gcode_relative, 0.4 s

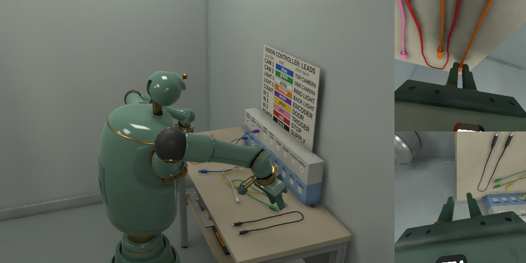R 409 -428 1017, 41 10 -91, -24 97 0, 31. L 326 567 833, -5 55 -83, -99 -10 0, 11. Base. Camera -135 -1414 1766, 25 88 -40, 96 -28 -3

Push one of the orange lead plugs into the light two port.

T2 G91 G1 X13.1 Y-22.8 Z99.3 A0.1 B0.0 C-10.2 S0.0
